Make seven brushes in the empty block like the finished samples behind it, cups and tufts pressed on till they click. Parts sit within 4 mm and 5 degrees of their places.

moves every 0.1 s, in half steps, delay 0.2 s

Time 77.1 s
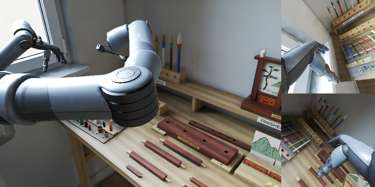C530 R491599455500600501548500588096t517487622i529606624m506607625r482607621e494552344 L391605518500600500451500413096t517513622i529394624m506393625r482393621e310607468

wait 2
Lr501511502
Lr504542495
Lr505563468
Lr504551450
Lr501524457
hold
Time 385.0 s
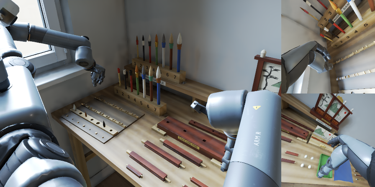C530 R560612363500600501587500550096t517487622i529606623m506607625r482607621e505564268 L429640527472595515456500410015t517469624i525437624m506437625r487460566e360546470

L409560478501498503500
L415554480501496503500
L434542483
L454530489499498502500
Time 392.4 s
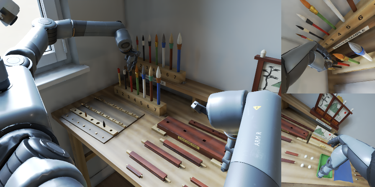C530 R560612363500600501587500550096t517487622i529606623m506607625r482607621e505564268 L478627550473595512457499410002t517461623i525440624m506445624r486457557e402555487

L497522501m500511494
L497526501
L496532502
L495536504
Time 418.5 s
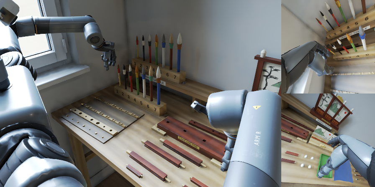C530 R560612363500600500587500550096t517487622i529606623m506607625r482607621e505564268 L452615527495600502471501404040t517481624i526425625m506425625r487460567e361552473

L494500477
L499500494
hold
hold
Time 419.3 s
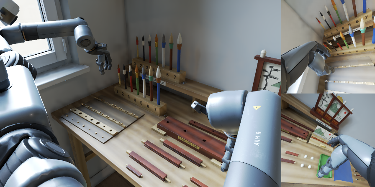C530 R560612363500600501587500550096t517487622i529606623m506607625r482607621e505564268 L450614518500600500471500404040t517481624i526425625m506425625r487460567e356555470

hold
hold
hold
hold
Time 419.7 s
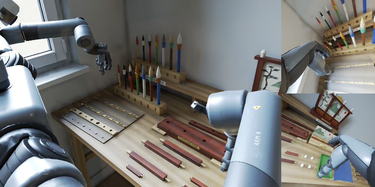C530 R560612363500600500587500550096t517487622i529606623m506607625r482607621e505564268 L450614518500600500471500404040t517481624i526425625m506425625r487460567e356555470

hold
hold
hold
hold
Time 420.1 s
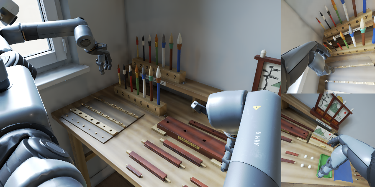C530 R560612363500600500587500550096t517487622i529606623m506607625r482607621e505564268 L450614518500600500471500404040t517481624i526425625m506425625r487460567e356555470

done
